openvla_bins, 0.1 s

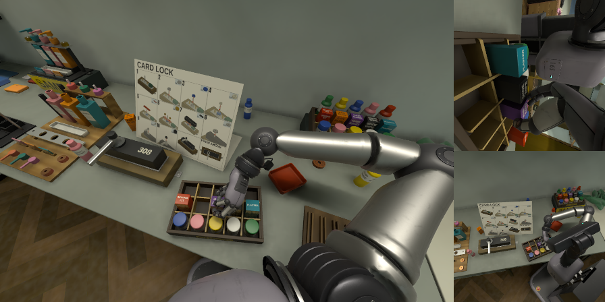R -22 137 418, -66 44 61, -6 78 -63, 36, tips 12 15 105, 20 64 106, 5 64 106, -8 34 54. Base. Head -13 52. Camera 494, 0 -62 -78

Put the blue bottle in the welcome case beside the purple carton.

134 116 123 128 134 132 115 128 128 128 128 128 128 128 128 128 128 128 128 128 128 128 128 128
